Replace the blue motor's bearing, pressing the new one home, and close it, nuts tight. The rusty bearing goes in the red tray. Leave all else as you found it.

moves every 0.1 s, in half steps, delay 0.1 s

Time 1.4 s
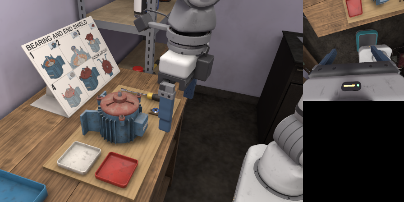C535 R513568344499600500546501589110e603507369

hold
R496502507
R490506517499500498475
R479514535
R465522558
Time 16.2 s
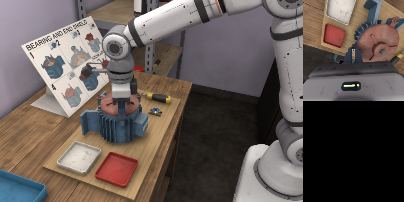C535 R480612392500600500475500597009e563517377

R500496500498378501500
R500496500498378501500
R500496500498378501500
R500496500500378500500
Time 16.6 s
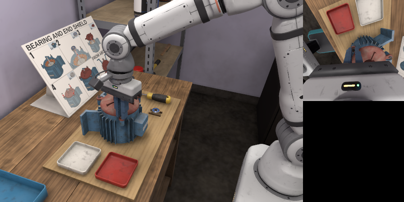C535 R480612392500600500410500543009e563517377

R500496500500378500500
R500496500498378501500
R500496500498378501500
R500496500498378501500
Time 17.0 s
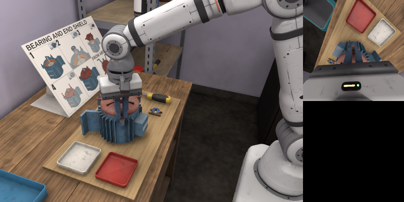C535 R480612392500600500409500458009e563517377

R500496500500384500500
R500498500500412500500
R500498500500446500510
R500498500500474500505
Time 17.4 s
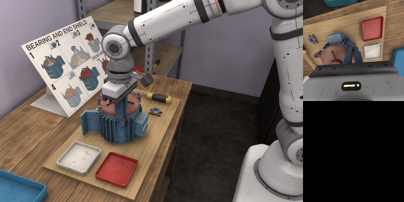C535 R480612392500600500460500408009e563517377

hold
hold
R502500499500506500500
R502500499500530500500
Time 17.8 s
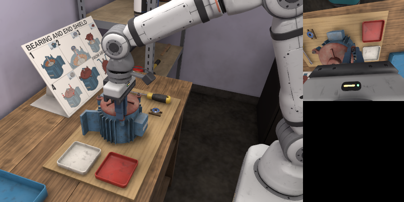C535 R480612392500600500466500406014e563517377

R500500500500560500500
R500500500500590500500
R500500500502610499500
R502498499502620499500
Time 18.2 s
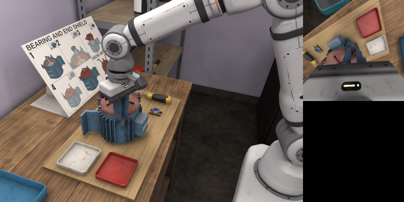C535 R480612392500600500426500433014e563517377

R500498500502622499500
R500500500500622500500
R500500500502622499500
R500500500502622499500
